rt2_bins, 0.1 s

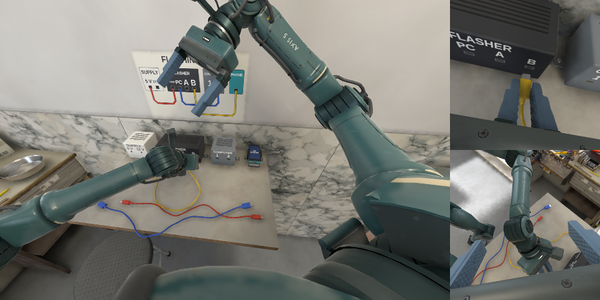R 426 -86 336, -8 73 -68, 90 34 26, 110. L 538 -94 50, 62 -39 -68, -52 -85 1, 15. Base. Head -25 39. Camera 107 -37 440, 70 -33 -63, -43 -90 0

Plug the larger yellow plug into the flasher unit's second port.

0 128 128 128 128 128 128 0 129 127 127 128 128 128 255 128 128 128 128 128
